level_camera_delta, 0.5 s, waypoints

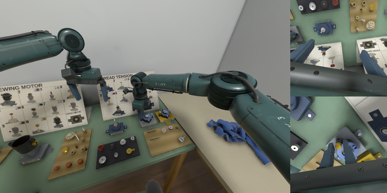R -22 379 392, 1 100 0, 25 0 97, 22. L -223 226 337, 0 100 0, -100 0 7, 110. Base. Camera 439, 0 55 84, 100 0 0

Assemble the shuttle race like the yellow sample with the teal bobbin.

R500500500499376500500 L500500500 B500500500
